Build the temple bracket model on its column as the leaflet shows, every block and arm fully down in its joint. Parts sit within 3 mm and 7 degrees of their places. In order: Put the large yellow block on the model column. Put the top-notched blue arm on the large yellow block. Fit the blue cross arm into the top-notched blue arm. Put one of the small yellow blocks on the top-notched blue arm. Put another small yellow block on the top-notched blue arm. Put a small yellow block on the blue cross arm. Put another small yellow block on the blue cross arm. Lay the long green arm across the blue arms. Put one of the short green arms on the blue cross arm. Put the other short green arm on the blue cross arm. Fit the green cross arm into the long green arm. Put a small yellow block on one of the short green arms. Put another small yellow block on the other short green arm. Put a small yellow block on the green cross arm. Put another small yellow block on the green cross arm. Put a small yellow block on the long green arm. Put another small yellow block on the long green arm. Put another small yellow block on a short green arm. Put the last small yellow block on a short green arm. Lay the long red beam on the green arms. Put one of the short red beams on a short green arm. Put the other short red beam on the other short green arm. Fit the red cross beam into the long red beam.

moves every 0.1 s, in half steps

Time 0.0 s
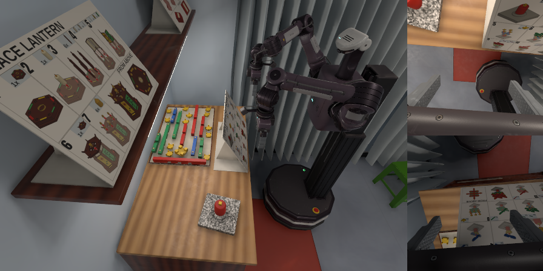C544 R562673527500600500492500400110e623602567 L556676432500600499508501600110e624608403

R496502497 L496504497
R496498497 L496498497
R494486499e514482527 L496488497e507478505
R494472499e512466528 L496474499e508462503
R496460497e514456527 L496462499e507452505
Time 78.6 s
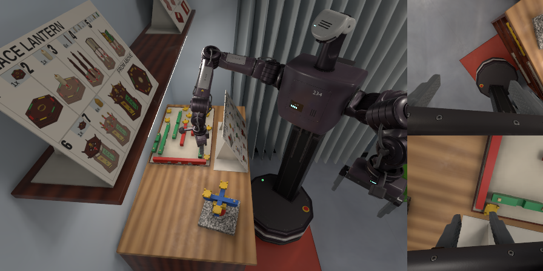C544 R488716451501600499477501597045e504620516 L604645336500600499428501570110e669578370

R503524600500478500500
R506526599500478500500
R508526599502480501497
R510526600502480501500
R511526600502478501500e584556603 Le503490511
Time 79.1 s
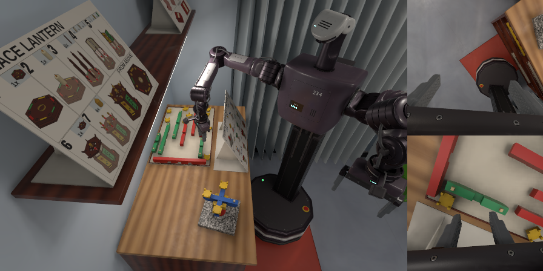C544 R489723480500600499457501590045e516633543 L604645336500600499428501570110e668578370

R516526600502478501500e586534591
R514524612502476501500e595512588
R516522604502478501500e593496575
R519522597502480501500e588488560
R518524586500480500500e581490548
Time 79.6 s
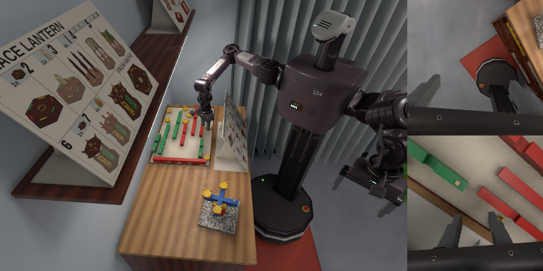C544 R495730512500600500437500578042e537635562 L604645336500600499428501570110e668578370

R517524571500482500500e572492538
R512522552502488501500e555494526
R510520535502494501500
R506518519500496500500
R503516509
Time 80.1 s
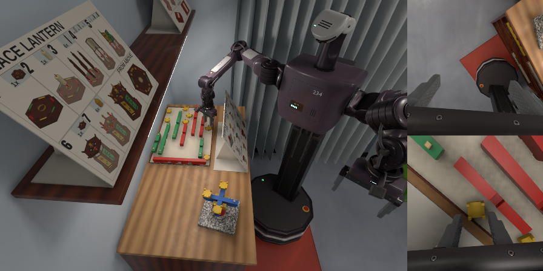C544 R498735526500600500429500571042e547634567 L604646336500600499428501570110e668578370

R501514503
R501510498
hold
hold
hold
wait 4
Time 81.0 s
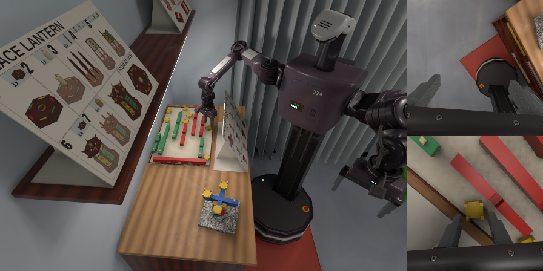C544 R498737527500600500429500571042e547634567 L604646336500600499428501570110e668578370

R502510494
R502520494501500498500
R501528496
R501532498
R501532496
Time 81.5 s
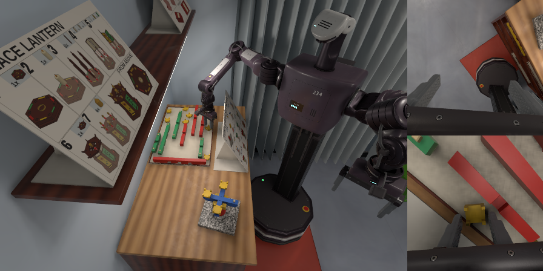C544 R498742527501600500429500571042e544634565 L604646336500600499428501570110e668578370

R501530496502500501460
R501522496e504504501
R499512496e511506506
R499506497
hold
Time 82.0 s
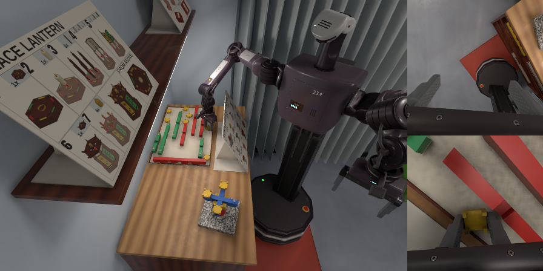C544 R498747527500600501429500571034e541635564 L604646336500600499428501570110e668578369

hold
hold
hold
R501484496
R499464496
R500440494
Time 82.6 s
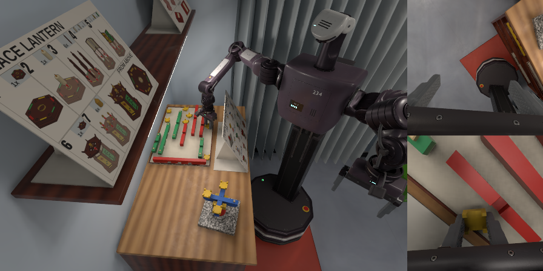C544 R498741527500600501429500571033e544634565 L604646336500600499428501570110e668578369

R497426482500498500500
R488440448501496498500e496504499
R474464412501492498500
R466476392501490498500
R466480390503492499500
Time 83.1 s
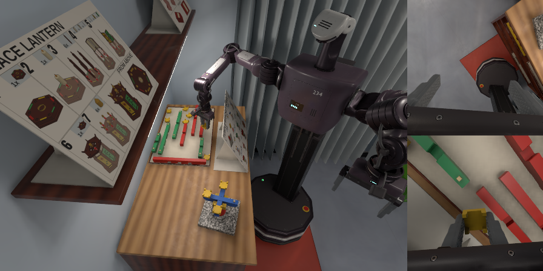C544 R492728508501600501425500566033e535635560 L604646335500600499428501570110e668578370

R468480393500492500500
R471480396500490500500
R471480396500492500500
R470480393499492502500
R470480393499490502500
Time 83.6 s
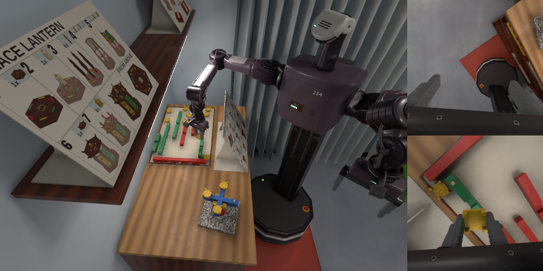C544 R484722479500600501420500560033e514635540 L604646336500600499428501570110e668578370

R471480394500490500500e460488434 Le505490512
R476480393500492500500e465482432
R481480391500492500500e473478428
R489482391500492500500e477468421
R489478391499492502500e485458424
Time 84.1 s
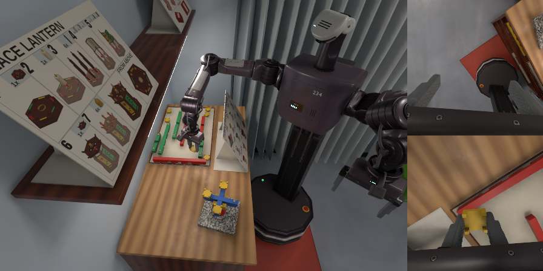C544 R478716449500600501415500553033e502629514 L604646336500600499428501570110e669578370

R491478392499490502500e493454420
R493480393500490500500e499464420
R495480391500492500500
R500482391500492500500e511480422
R506482391500490500500e519474422
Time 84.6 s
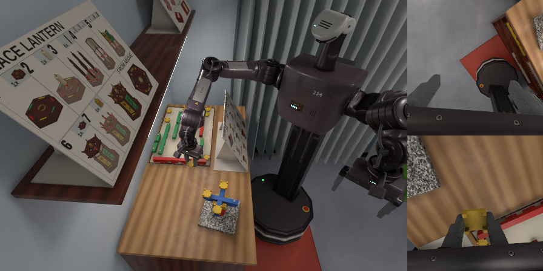C544 R478710419500600501411500545033e503620483 L604646336500600499428501570110e669578370

R511478390499490502500
R524480394499492502500
R537486399500492500500
R549488407500492500500
R562492413500492500500e534480452
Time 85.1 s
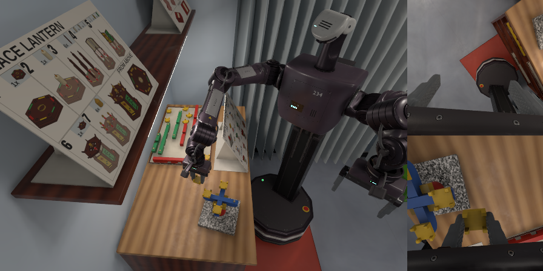C544 R488704392500600501407500538033e514620457 L604646335500600499428501570110e669578370

R577494426500492500500
R587494440500490500500
R595494449500490500500
R596498456500492500500e511470497
R588506461500492500500e511472497
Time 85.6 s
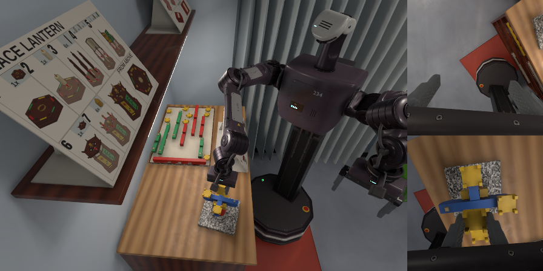C544 R514702378499600500404499529033e524616446 L604645336500600499428501570110e669578370

R578514468501494498500
R557522474501496498500
R531528481
R512526489
R504524495
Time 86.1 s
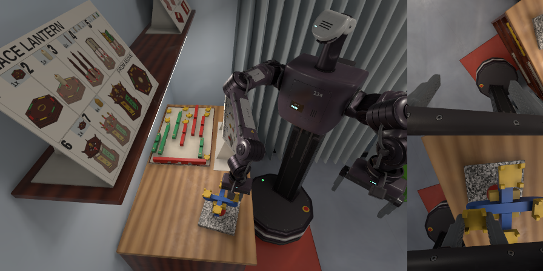C544 R525708374500600501404500527033e529618441 L604646335500600499428501570110e668578370

R499518496
R498512493
R500508494
hold
hold
hold
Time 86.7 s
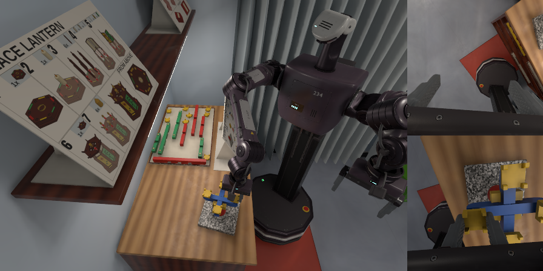C544 R526709374500600500404500527033e528619441 L604646336500600499428501570110e668578370

R496510494
R496518494502498501500
R497518495
R497516495
R497512495
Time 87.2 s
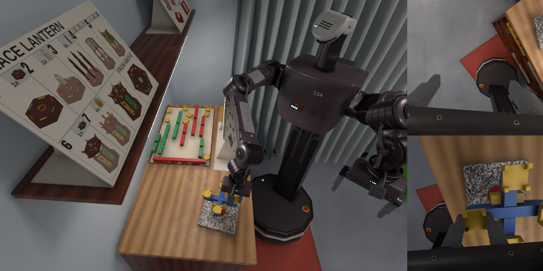C544 R525712374500600501403500526033e529621440 L604646335500600499428501570110e668578370

R497510495
R497508495
hold
hold
R500504494500500500517
hold
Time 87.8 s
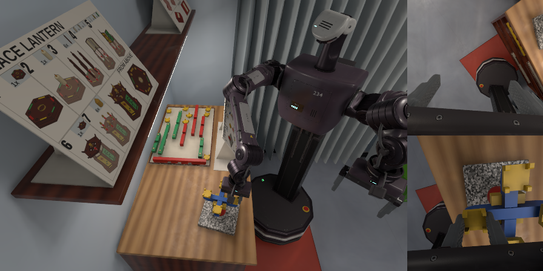C544 R525713374500600501403500526033e529621440 L604646336500600499428501570110e668578370

hold
R497504495
hold
hold
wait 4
R497506495
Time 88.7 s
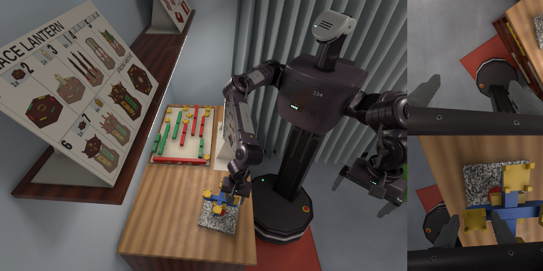C544 R525713374500600501403500526050e528621440 L604646336500600499428501570110e668578370

hold
hold
hold
R498490493
R497474495500500500497
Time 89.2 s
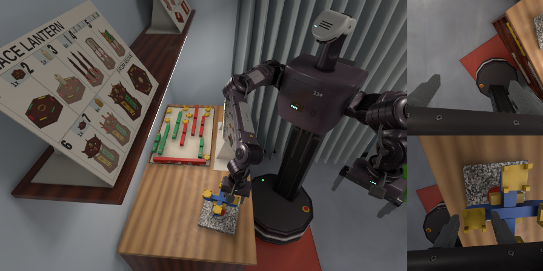C544 R525711374500600500403500526050e529621440 L604646336500600499428501570110e668578370

R492468504
R483470520
R465484543501498498500
R449498565
R441506578500496500500
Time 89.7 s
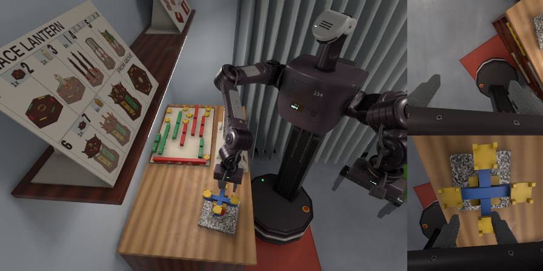C544 R516705387500600500403500525050e520615451 L604646336500600499428501570110e668578370

R440508581
R442510582502498501497
R442510580503496499496e457484600
R442512580e463488600
R442514582502498501500e468492603
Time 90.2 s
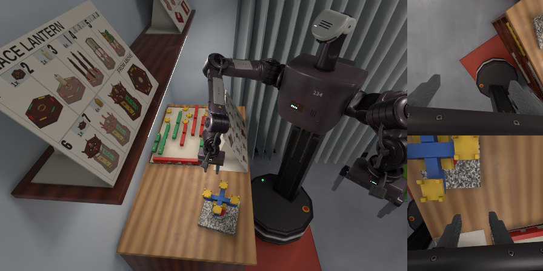C544 R500708411500600500402500522043e508612473 L604646336500600499428501570110e669578370

R443518584502496501500e474496605
R445518585e480498605
R447520584500498500500e486504603
R447522584500496500497e487522605
R449522584e492528603
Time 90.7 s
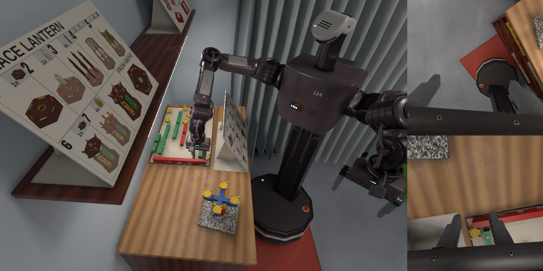C544 R485713436500600500402500518043e503615495 L604645336500600499428501570110e669578370

R449524586502498501500
R449522584502496501500
R451522587e509532595
R453522588500498500497
R454524590500498500496
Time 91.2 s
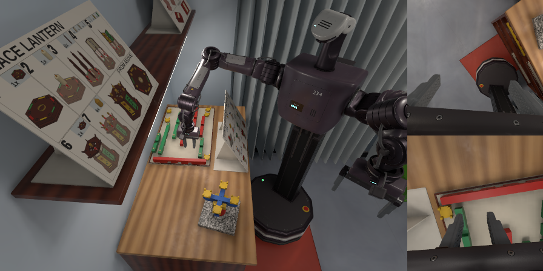C544 R472718461500600500401500515036e504622515 L604646336500600499428501570110e669578370

R454522588502496501500
R456522589502496501500e524532575
R458522589
R460524592500498500500
R460522590500496500497
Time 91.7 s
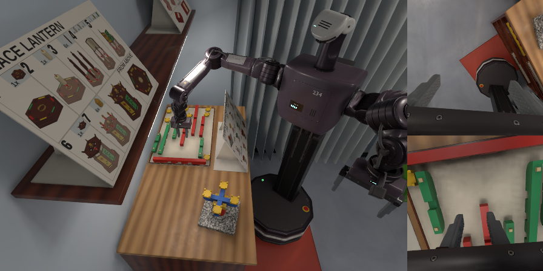C544 R460724487500600500401500512034e508628530 L604646336500600499428501570110e669578370

R462522591
R464522591502498501500
R467522594502496501500
R467522594
R468522591500498500497
